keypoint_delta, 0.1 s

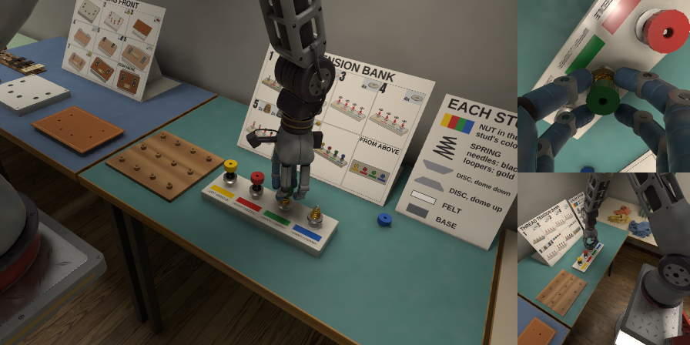R 88 487 569, -1 100 0, -16 0 99, 18, tips 19 -17 146, 18 17 147, -18 17 146, -18 -17 147. Base. Camera 575, 4 62 79, 100 -6 0

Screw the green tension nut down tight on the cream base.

R500500500515500512484500488t500499500i500501500m500500500r500500500
